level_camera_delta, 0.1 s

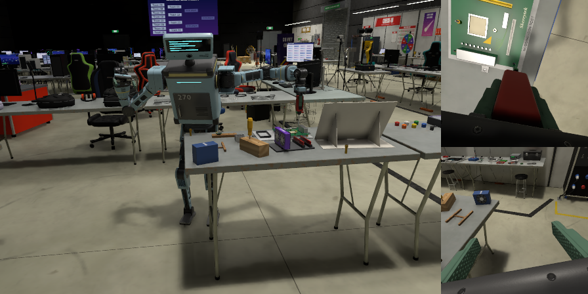R -629 255 2177, 39 36 -85, -87 -18 -47, 110. L 533 419 2259, 0 100 0, -11 0 99, 42. Base. Camera 611, -1 30 95, 100 2 0

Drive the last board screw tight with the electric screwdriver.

R500500500 L500503500500500500490 B500500500
